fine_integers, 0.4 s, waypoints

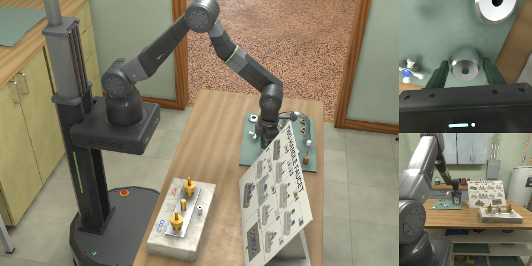R 638 -83 37, 0 0 -100, 39 -92 0, 62. Base. Camera 710 -1483 1171, -18 77 -61, 98 22 0
63826,-8269,3675,30764,6289,-17,6217,0,0,0

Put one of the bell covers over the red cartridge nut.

63821,-8220,3587,30759,6289,0,2217,3,5,-1
